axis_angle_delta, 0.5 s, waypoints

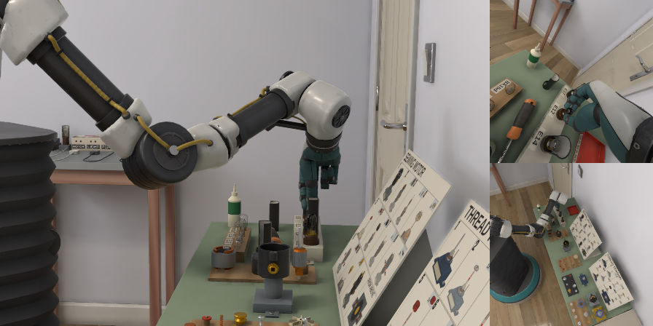R 592 -295 70, 1 0 -100, 68 73 1, 10, tips 15 34 124, 24 58 125, 6 60 125, -10 43 56, -22 41 51. Base. Camera -418 -1202 357, 67 73 -15, 74 -68 1

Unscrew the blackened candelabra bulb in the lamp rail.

position: -0.1 0.0 -0.1; rotation: 0.00 0.02 -1.00 35.4; gripper: 2.0; thumb: -0.1 -0.5 0.0; index: 0.0 0.5 0.0; middle: 0.0 0.5 0.0; ring: 0.0 0.0 0.0; little: 0.1 0.0 0.0
base: 0.0 0.0 0.0
